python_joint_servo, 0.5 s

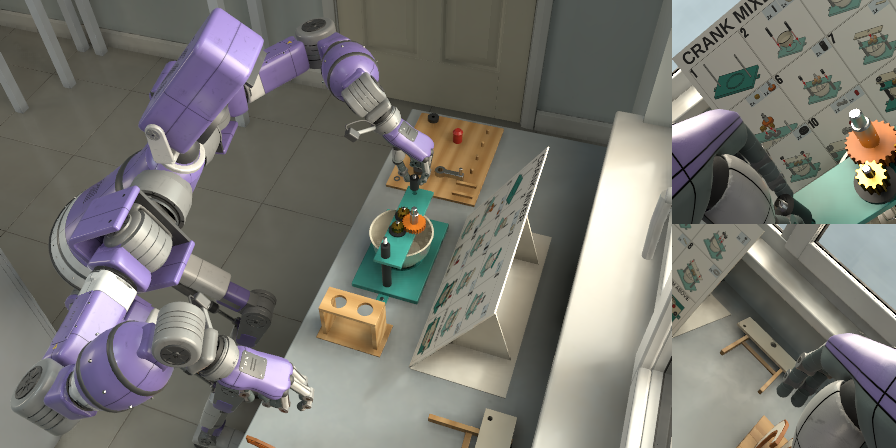R joints 151 99 -82 114 94 -86 11, 405 -432 253, 0 0 -100, 100 9 0, 69, tips 15 5 124, 24 89 126, 6 89 126, -10 40 66. L joints 124 56 -78 119 65 -77 53, 542 164 159, 3 1 -100, -98 19 -3, 5, tips 15 -32 124, 16 -61 125, 7 -45 63, -10 -42 56. Torso joints 307. Base. Camera 696 -943 1287, -20 63 -75, 98 20 -8
right.servo_j([2.635, 1.728, -1.437, 1.993, 1.636, -1.509, 0.192])
right.gripper.move(0.069)
right.move_thumb(0.015, 0.005, 0.124)
right.move_index(0.024, 0.089, 0.126)
right.move_middle(0.006, 0.089, 0.126)
right.move_ring(-0.010, 0.040, 0.066)
left.servo_j([2.159, 0.980, -1.361, 2.077, 1.126, -1.347, 0.921])
left.gripper.move(0.005)
left.move_thumb(0.015, -0.032, 0.124)
left.move_index(0.016, -0.061, 0.125)
left.move_middle(0.007, -0.045, 0.063)
left.move_ring(-0.010, -0.042, 0.056)
torso.move(0.307)
base.move(0.000, 0.000, 0.000)

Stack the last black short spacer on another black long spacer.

right.move_thumb(0.015, 0.004, 0.124)
left.servo_j([2.130, 0.985, -1.371, 2.085, 1.094, -1.326, 0.931])
left.gripper.move(0.000)
left.move_thumb(0.016, -0.045, 0.120)
left.move_index(0.017, -0.048, 0.121)
